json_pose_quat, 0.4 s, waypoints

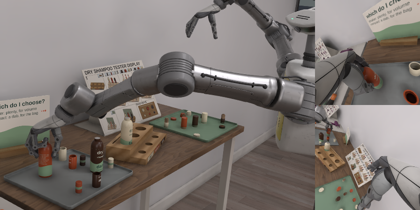R 500 -399 1276, 0 0 -100, 97 24 0, 104, tips 9 -10 133, 25 112 135, 6 113 135, -11 113 131. L 866 350 926, -1 0 -100, -96 -30 1, 38, tips 14 -24 134, 26 -79 135, 7 -78 135, -11 -44 69. Base. Camera 213 1503 1497, 23 -93 -28, -96 -26 7
{"right": {"position": [0.500, -0.399, 1.276], "rotation": [0.000, 0.614, 0.789, 0.000], "gripper": 0.104, "thumb": [0.009, -0.010, 0.133], "index": [0.025, 0.112, 0.135], "middle": [0.006, 0.113, 0.135], "ring": [-0.011, 0.113, 0.131]}, "left": {"position": [0.866, 0.350, 0.926], "rotation": [0.003, 0.805, -0.593, -0.002], "gripper": 0.038, "thumb": [0.014, -0.024, 0.134], "index": [0.026, -0.079, 0.135], "middle": [0.007, -0.078, 0.135], "ring": [-0.011, -0.044, 0.069]}, "base": [0.000, 0.000, 0.000]}

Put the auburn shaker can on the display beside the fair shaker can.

{"right": {"position": [0.500, -0.398, 1.276], "middle": [0.007, 0.113, 0.135]}, "left": {"position": [0.866, 0.350, 0.938], "gripper": 0.022, "thumb": [0.015, -0.045, 0.129], "index": [0.025, -0.066, 0.132], "middle": [0.007, -0.067, 0.132], "ring": [-0.011, -0.044, 0.064]}}
